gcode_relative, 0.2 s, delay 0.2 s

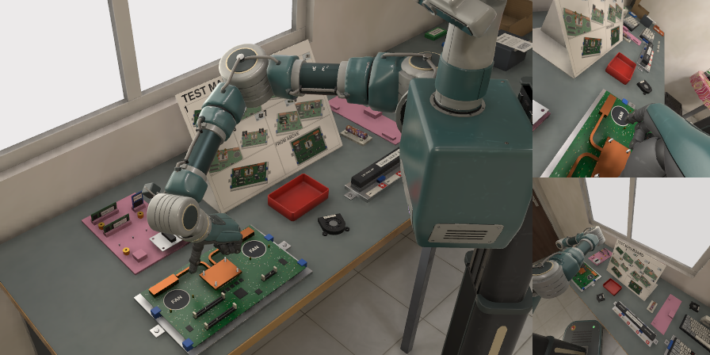R 448 -90 877, 5 -6 -100, -72 -70 1, 72, tips 15 -12 123, 15 106 123, 6 43 79, -10 40 66, -22 39 59. Base. Camera 312 808 1802, 3 -78 -63, -100 -3 0

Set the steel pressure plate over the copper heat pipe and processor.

G91 G1 X2.0 Y0.2 Z0.6 A0.1 B-0.4 C-3.5 S58.8
M100 (thumb) 0.0 11.1 1.8
M100 (index) 0.1 -10.9 1.9
